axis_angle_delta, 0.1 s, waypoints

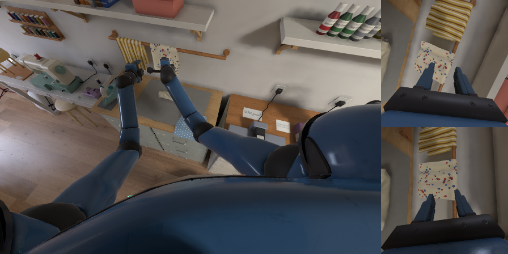R 821 -26 1219, 95 0 -32, 32 0 95, 47. L 822 125 1222, 92 -24 -30, 31 0 95, 47. Base. Camera 94 -15 1715, 47 -11 -88, -23 -97 0

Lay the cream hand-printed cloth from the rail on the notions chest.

right position: 0.0 0.0 0.0
left position: -0.1 0.0 0.0
base: 0.1 0.6 -0.4
